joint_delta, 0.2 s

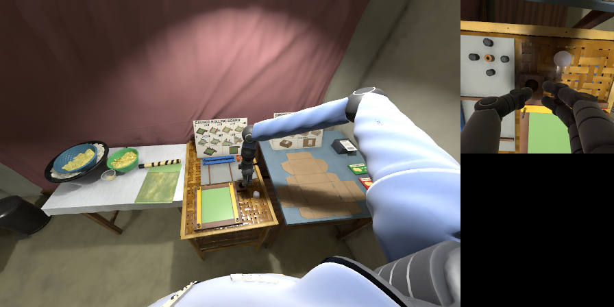R joints 86 37 -117 104 -62 -10 -24, 681 -199 110, -1 0 -100, -100 1 1, 17, tips 0 -20 176, 15 19 178, -15 19 178. Torso joints 872. Base. Camera 138 -19 935, 69 -11 -72, -16 -99 0

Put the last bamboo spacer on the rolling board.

R502499506439504527517500t500500500i500500500m500500500 B500500500
